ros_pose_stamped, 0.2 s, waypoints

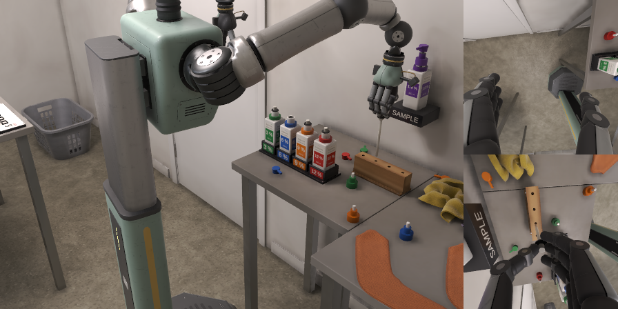R 643 -208 1092, -12 -2 -99, -98 -18 12, 7, tips 0 -11 144, 23 9 145, 0 13 148, -23 6 145. L 442 428 1157, 0 0 -100, 0 -100 0, 126, tips 0 76 145, 23 -74 147, 0 -74 147, -23 -74 147. Base. Camera -411 -1212 1720, 41 78 -48, 88 -48 -3
right_pose: {position: {x: 0.6429, y: -0.2079, z: 1.0925}, orientation: {x: 0.768, y: -0.638, z: -0.039, w: 0.044}}
right_gripper: {position: 0.0072}
right_thumb: {thumb_x: 0.0000, thumb_y: -0.0115, thumb_z: 0.1443}
right_index: {index_x: 0.0230, index_y: 0.0087, index_z: 0.1454}
right_middle: {middle_x: 0.0000, middle_y: 0.0134, middle_z: 0.1477}
right_ring: {ring_x: -0.0230, ring_y: 0.0059, ring_z: 0.1453}
left_pose: {position: {x: 0.4420, y: 0.4279, z: 1.1572}, orientation: {x: 1.000, y: 0.000, z: -0.001, w: 0.001}}
left_gripper: {position: 0.1261}
left_thumb: {thumb_x: 0.0000, thumb_y: 0.0757, thumb_z: 0.1449}
left_index: {index_x: 0.0230, index_y: -0.0741, index_z: 0.1465}
left_middle: {middle_x: 0.0000, middle_y: -0.0741, middle_z: 0.1465}
left_ring: {ring_x: -0.0230, ring_y: -0.0741, ring_z: 0.1465}
base: {forward: 0.0000, left: 0.0000, turn_left: 0.000}

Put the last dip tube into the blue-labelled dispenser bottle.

right_pose: {position: {x: 0.6420, y: -0.2082, z: 1.0923}, orientation: {x: 0.768, y: -0.638, z: -0.039, w: 0.044}}
right_gripper: {position: 0.0000}
right_thumb: {thumb_x: 0.0000, thumb_y: -0.0061, thumb_z: 0.1419}
right_index: {index_x: 0.0230, index_y: 0.0085, index_z: 0.1454}
right_middle: {middle_x: 0.0000, middle_y: 0.0044, middle_z: 0.1446}
right_ring: {ring_x: -0.0230, ring_y: 0.0058, ring_z: 0.1454}
left_pose: {position: {x: 0.4421, y: 0.4279, z: 1.1571}, orientation: {x: 1.000, y: 0.000, z: 0.000, w: 0.000}}
